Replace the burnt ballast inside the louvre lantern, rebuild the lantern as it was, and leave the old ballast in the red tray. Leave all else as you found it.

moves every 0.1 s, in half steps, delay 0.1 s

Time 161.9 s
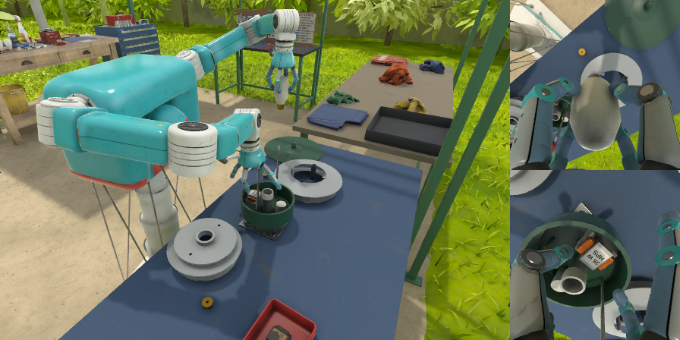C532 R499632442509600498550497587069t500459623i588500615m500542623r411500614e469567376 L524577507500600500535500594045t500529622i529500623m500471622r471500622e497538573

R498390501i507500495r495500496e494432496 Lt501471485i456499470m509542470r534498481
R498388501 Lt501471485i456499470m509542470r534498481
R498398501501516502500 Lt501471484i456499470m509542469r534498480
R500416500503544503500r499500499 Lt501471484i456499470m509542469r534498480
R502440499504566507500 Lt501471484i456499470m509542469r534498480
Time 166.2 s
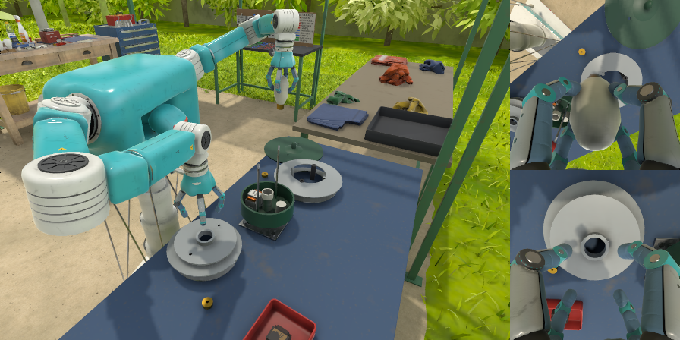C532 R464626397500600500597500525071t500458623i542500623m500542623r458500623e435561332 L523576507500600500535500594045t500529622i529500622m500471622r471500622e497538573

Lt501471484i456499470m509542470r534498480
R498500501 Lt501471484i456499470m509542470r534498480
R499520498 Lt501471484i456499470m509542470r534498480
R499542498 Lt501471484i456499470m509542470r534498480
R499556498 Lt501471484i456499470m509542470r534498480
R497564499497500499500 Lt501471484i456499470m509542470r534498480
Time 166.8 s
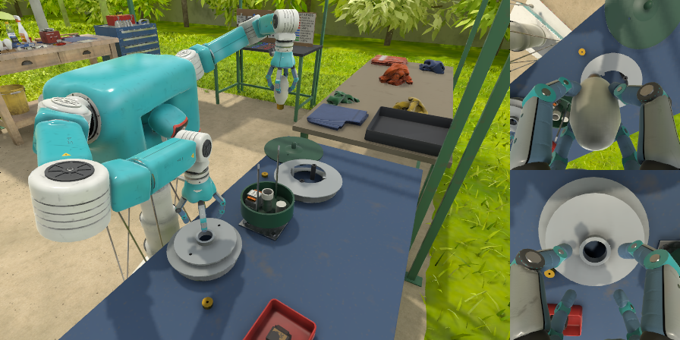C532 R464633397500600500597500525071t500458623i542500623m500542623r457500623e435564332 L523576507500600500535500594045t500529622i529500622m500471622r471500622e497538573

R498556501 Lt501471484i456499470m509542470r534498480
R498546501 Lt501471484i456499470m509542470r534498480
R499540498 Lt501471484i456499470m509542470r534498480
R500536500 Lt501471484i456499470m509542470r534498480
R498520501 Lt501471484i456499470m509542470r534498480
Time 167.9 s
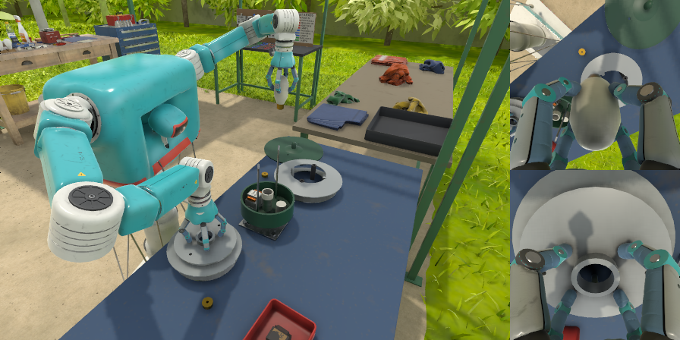C532 R464649397500600500597500526070t500458623i542500623m500542623r458500623e436576333 L523576507500600500535500594045t500529622i529500622m500471622r471500622e497538573

Ri488500500m500489500r511500500 Lt501471484i456499470m509542470r534498480
Rt500505500i494500500m500495500r500500499 Lt501471484i456499470m509542470r534498480
Rt500501500i494500500m500501500r499500500 Lt501471484i456499470m509542470r534498480
Rt500510497i488500497m500486496r515500496 Lt501471484i456499470m509542470r534498480
Rt500527487i465500482m500463480r539500481 Lt501471484i456499470m509542470r534498480
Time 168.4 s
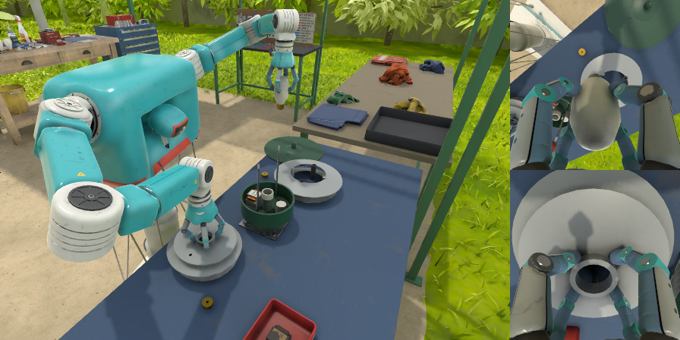C532 R464649397500600500597500525050t500469624i532500623m500533624r465500623e436576333 L523576507500600500535500594045t500529622i529500622m500471622r471500622e497538573

Rt500538474i454500463m500450459r551500460 Lt501471484i456499470m509542470r534498480
Rm500450459r550500460 Lt501471484i456499470m509542470r534498480
Rt500535477i458500468m500452463r548500464 Lt501471484i456499470m509542470r534498480
Rt500534479i458500470m499453466r547500467 Lt501471484i456499470m509542470r534498480
Rm499453466r547500466 Lt501471484i456499470m509542470r534498480
Rm499453466 Lt501471484i456499470m509542470r534498480
Lt501471484i456499470m509542470r534498480
R500494500 Lt501471484i456499470m509542470r534498480
R500482500t500533479i459500471m499453466r547500467 Lt501471484i456499470m509542470r534498480
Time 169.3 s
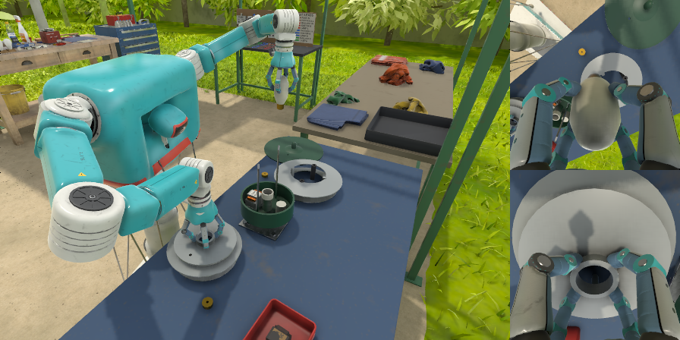C532 R464649397500600500597500525045t500472622i527500622m500531622r469500622e436576333 L523576507500600500535500594045t500529622i529500622m500471622r471500622e497538573

R500468500m499453466 Lt501471484i456499470m509542470r534498480
R499454503m499453466 Lt501471484i456499470m509542470r534498480
R499442503m498453465 Lt501471484i456499470m509542470r534498480
R498428501i459501470m498453465r547501466 Lt501471484i456499470m509542470r534498480
R498418501t500534479i459501470m498453465r547501466e497446497 Lt501471484i456499470m509542470r534498480
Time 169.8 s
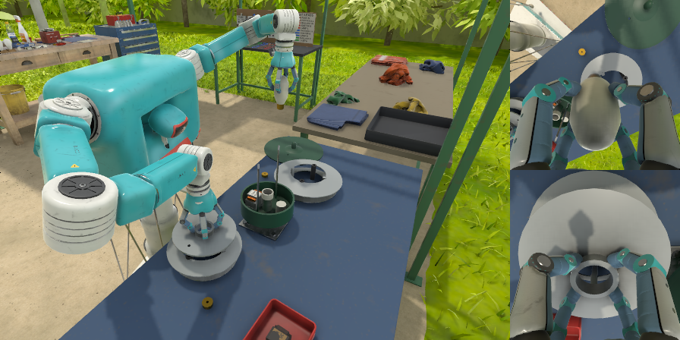C532 R464638397500600500597500525045t500472622i527500622m500531622r468500622e436571332 L524576507500600500535500594045t500529622i529500622m500471622r471500622e497538573

R499412503i459501470m498453465r547501466e497440497 Lt501471484i456499470m509542470r534498480
R499408503i458501470m498453465r547501466 Lt501471484i456499470m509542470r534498480
R502408506i459501470m498453465r547501466 Lt501471484i456499470m509542470r534498480
R504410507i459501470m498453465r547501466 Lt501471484i456499470m509542470r534498480
R513410513i459501471m498453465r547501467 Lt501471484i456499470m509542470r534498480
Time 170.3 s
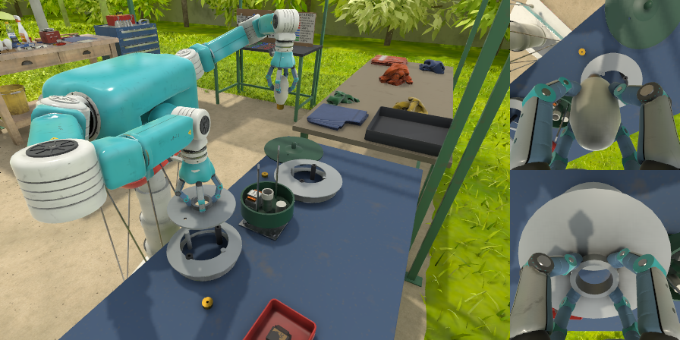C532 R465615398500600500597500525045t500472622i527500622m500531622r469500622e434556332 L523577507500600500535500594045t500529622i529500622m500471622r471500622e497537573

R519414519i459501471m498453465r547501467 Lt501471484i456499470m509542470r534498480
R530422528i459501471m497453465r547501466 Lt501471484i456499470m509542470r534498480
R542432537t500533479i459501471m497453465r547501466 Lt501471484i456499470m509542470r534498480
R551448546i459501471m497453465r547501466 Lt501471485i456499471m509542471r534498480
R559464552i459501471m497453465r547501466 Lt501471485i456499471m509542471r534498480
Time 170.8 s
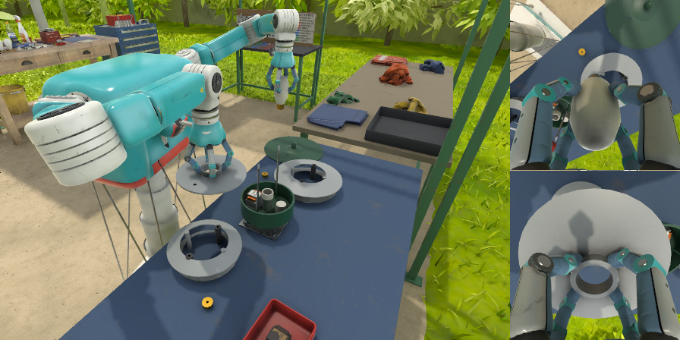C532 R473595405500600499597500526045t500472622i527500622m500531622r469500622e440545338 L523576507500600500535500594045t500529622i529500623m500471622r471500622e497537573

R562480555i459501471m497453465r547501466 Lt501471484i456499470m509542470r534498480
R565490556t500534479i459501471m497453464r548501465e554496562 Lt501471484i456499470m509542470r534498480
R565494556i459501471m497453464r548501465e549494564 Lt501471484i456499470m509542470r534498480
R565496556i459501471m497453464r548501465 Lt501471485i456499471m509542471r534498480
R563496557i459501471m497453464r548501465 Lt501471485i456499471m509542471r534498480
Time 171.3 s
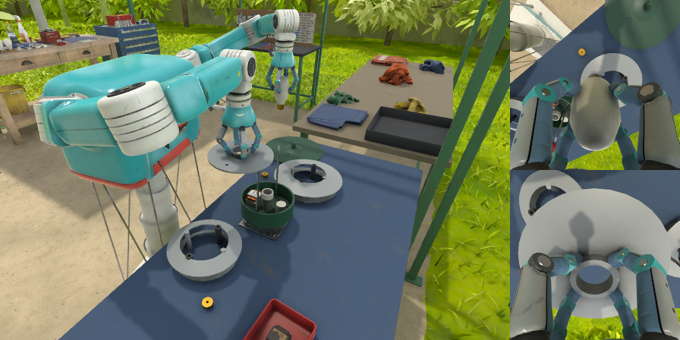C532 R491592420500600499597500525045t500472622i527500622m500531622r469500622e455543355 L524577507500600500535500594045t500529622i529500623m500471622r471500622e497538573

R563498557t500533479i459501472m497453464r548501465 Lt501471484i456499470m509542470r534498480
R560500554i460501472m497453464r547501465 Lt501471484i456499470m509542470r534498480
R551504546502500499500i460501472m497453464r547501465 Lt501471484i456499470m509542470r534498480
R536510532i460501472m497453464r548501465 Lt501471485i456499471m509542471r534498480
R521516520i459501472m497452464r548501464 Lt501471485i456499471m509542471r534498480
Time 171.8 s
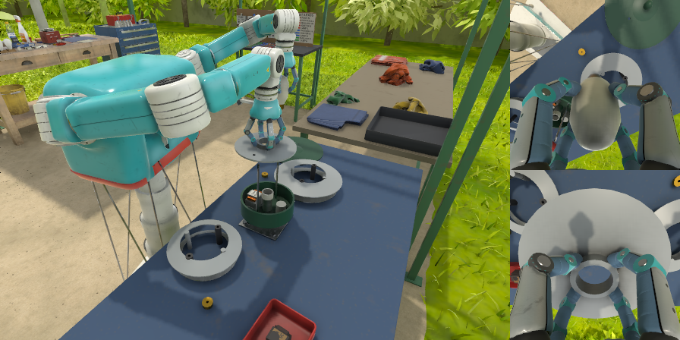C532 R507593434500600500597500526045t500472622i527500622m500531622r469500622e466544373 L524577507500600500535500594045t500529622i529500623m500471622r471500622e497538573

R509510510i459501472m497452463r548501464 Lt501471484i456499470m509542470r534498480
R501500502i459501472m497452463r548501464 Lt501471484i456499470m509542470r534498480
Ri460502472m497452463r548501464 Lt501471484i456499470m509542470r534498479
Ri460502472m497452463r548501464 Lt501471485i456499471m509542471r534498480
R496496501i460502472m496452463r548501464 Lt501471485i456499471m509542471r534498480
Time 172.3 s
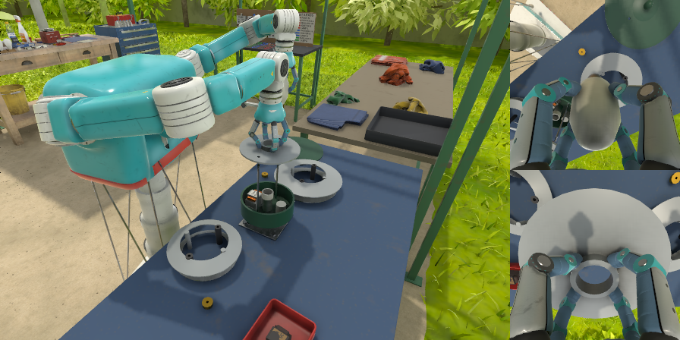C532 R510596436500600500597500526045t500472622i527500622m500530622r469500622e467546377 L524576507500600500535500594045t500529622i529500623m500471622r471500622e497538573

R497504503499500498500i460502472m496452463r548501463 Lt501471484i456499470m509542470r534498480
R495514504i460502472m496452463r548501463 Lt501471484i456499470m509542470r534498480
R495518504499498498500i460502472m496452463r548501463 Lt501471484i456499470m509542470r534498480
R497518503i460502473m496452463r548501463 Lt501471484i456499470m509542470r534498480
R498518501i460502473m496452463r548501463 Lt501471484i456499470m509542470r534498480
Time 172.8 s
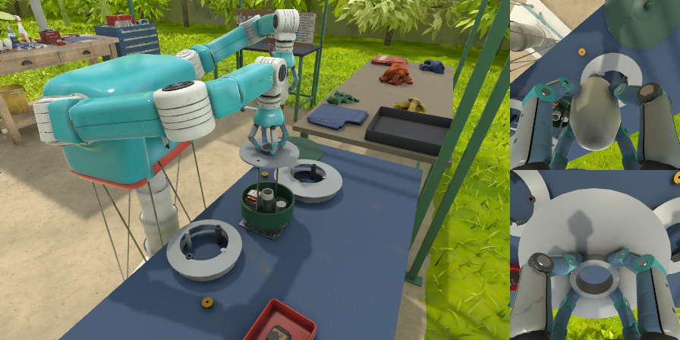C532 R509600437501600500596499526045t500472622i527500622m500530622r469500622e468548376 L524577507500600500535500594045t500529622i529500623m500471622r471500622e497538573

R498520501i460502473m496452463r549501463 Lt501471484i456499470m509542470r534498480
R498518501i460502473m496452463r549501463 Lt501471484i456499470m509542470r534498480
R498514501i460502473m496452462r548501463 Lt501471484i456499470m509542470r534498480
R498506501i460502474m496452463r548502465 Lt501471484i456499470m509542470r534498480
R498500501i460502474m496452463r548502464 Lt501471484i456499470m509542470r534498480
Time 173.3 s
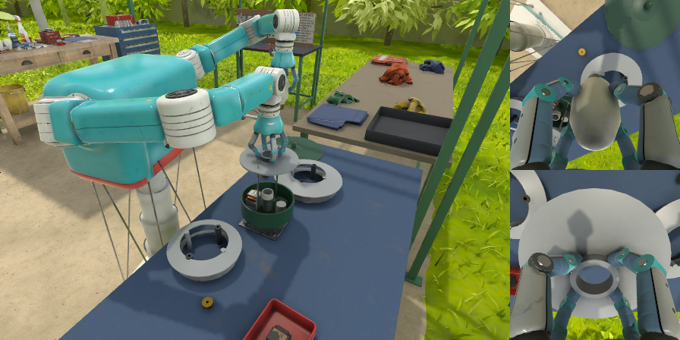C532 R509605437501600500596499526045t500472622i527500622m500530622r469500622e468551376 L524577507500600500535500594045t500529622i529500622m500471622r471500622e497538573

Ri460502473m496452462r548502463 Lt501471484i456499470m509542470r534498480
Ri460502473m496452462r548502463 Lt501471484i456499470m509542470r534498480
R498498501i461502474m496452463r548502464 Lt501471484i456499470m509542470r534498480
R498512501i461502474m496452463r548502464e500500500 Lt501471484i456499470m509542470r534498480
R497528499i461502474m496452462r548502463 Lt501471484i456499470m509542470r534498480
R498538501i461502474m496452462r548502463 Lt501471484i456499470m509542470r534498480
R498542501i461502474m496452462r548502463 Lt501471484i456499470m509542470r534498480
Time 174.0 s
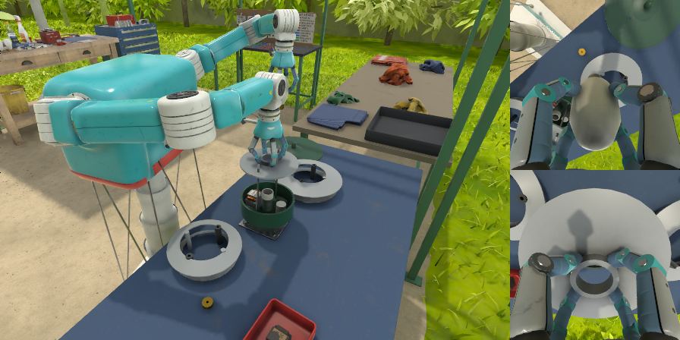C532 R509609436501600499596499526045t500472622i527500622m500530622r469500622e468553376 L524576507500600500535500594045t500529622i529500622m500471622r471500622e497538573

R498546501i461502474m496452462r548502463 Lt501471484i456499470m509542470r534498480
R496552501498500501500i461502474m496452462r548502463 Lt501471484i456499470m509542470r534498480
R498558501i461502474m496452462r548502463 Lt501471484i456499470m509542470r534498480
R498562501i461502474m495452462r548502463 Lt501471484i456499470m509542470r534498480
R498558501i461502474m495452462r548502463 Lt501471484i456499470m509542470r534498480
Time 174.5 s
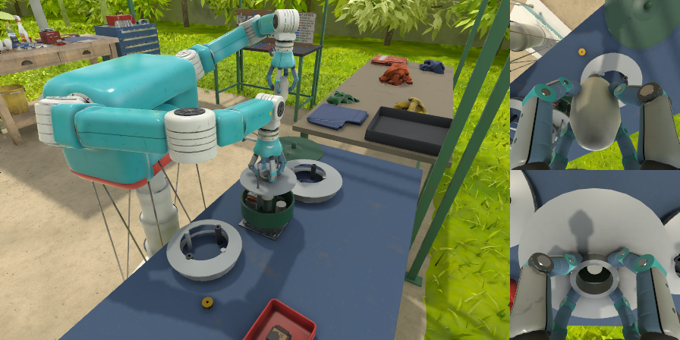C532 R509624436501600499597500526045t500472622i527500622m500530622r469500622e469561377 L524577507500600500535500594045t500529622i529500622m500471622r471500622e497538573

R497548499i461502474m495452462r548502463 Lt501471484i456499470m509542470r534498480
R498536501i461502474m495452462r548502463 Lt501471484i456499470m509542470r534498480
R498528501t499533480i461502475m495452462r548502463e502512506 Lt501471484i456499470m509542470r534498480
R498520501t499533480i461502475m495452462r548502463 Lt501471484i456499470m509542470r534498480
R498514501i461502475m495452462r548502463 Lt501471484i456499470m509542470r534498480
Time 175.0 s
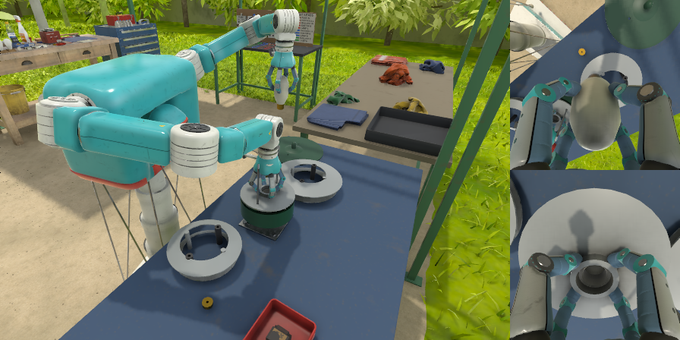C532 R509638436501600499597500526045t500472622i527500622m500530622r469500622e470569378 L524577507500600500535500594045t500529622i529500623m500471622r471500622e497538573

R498508501t499533480i462502475m495453463r548502464 Lt501471484i456499470m509542470r534498480
Rt499533480i462502476m495453463r548502465 Lt501471484i456499470m509542470r534498480
Rt499533480i462502476m495452463r548502464 Lt501471484i456499470m509542470r534498480
Rt499533480i462502476m495452462r548502463 Lt501471484i456499470m509542470r534498480
Rt499526487i469502484m498459474r541502476 Lt501471484i456499470m509542470r534498480
R497498499t500510497i488501496m498484495r516501495 Lt501471484i456499470m509542470r534498480
R497496499t500499500i501500500m500501500r499500500 Lt501471484i456499470m509542470r534498480
R497494499t500498500i502500500m500502500r498500500 Lt501471484i456499470m509542470r534498480
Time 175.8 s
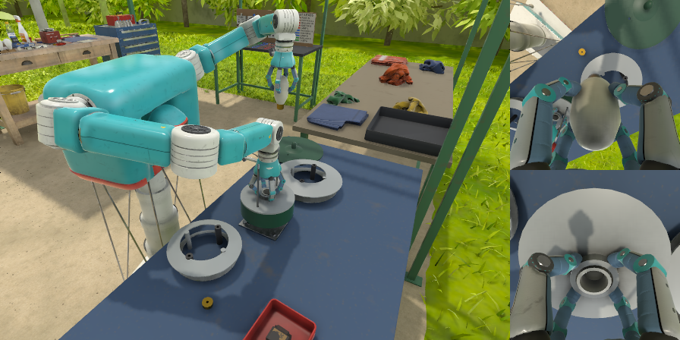C532 R509640437501600499597500526046t500472622i528500622m500531623r468500623e470570378 L523577507500600500535500594045t500529622i529500623m500471622r471500622e497538573

R498490501t500497500i502500500m500502500r498500500 Lt501471484i456499470m509542470r534498480
R498466501t500497500i503500500m500503500r497500500 Lt501471484i456499470m509542470r534498480
R498440501t500489500i512500500m500510500r490500500 Lt501471484i456499470m509542470r534498480
R498416501m500508500r492500500 Lt501471484i456499470m509542470r534498480
R498400501m500506500 Lt501471484i456499470m509542470r534498480
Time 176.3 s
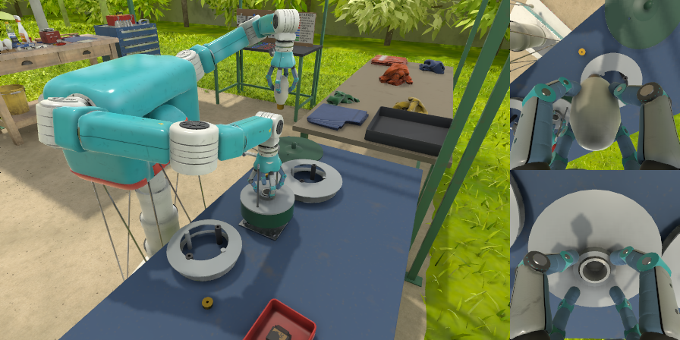C532 R509633436501600499597499526058t500465623i534500622m500536623r463500623e469566377 L524577507500600500535500594045t500529622i529500622m500471622r471500622e497538573

R498392501i504500500e494438496 Lt501471484i456499470m509542470r534498480
R496390501i502500501e494436500 Lt501471484i456499470m509542470r534498480
R494390500t500499501e491442499 Lt501471484i456499470m509542470r534498480
R487396494e487446492 Lt501471484i456499470m509542470r534498480
R461422473 Lt501471484i456499470m509542470r534498480
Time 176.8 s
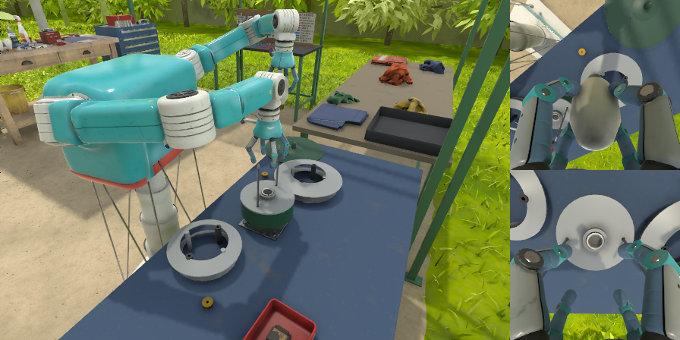C532 R509605436501600499596499526071t500458623i543500623m500542623r457500623e468550376 L523577507500600500535500594045t500529622i529500623m500471622r471500622e497538573

R432454453 Lt501471484i456499470m509542470r534498480
R417480441 Lt501471484i456499470m509542470r534498480
R412492438 Lt501471484i456499470m509542470r534498480
R410498439 Lt501471484i456499470m509542470r534498480
R410500439 Lt501471484i456499470m509542470r534498480
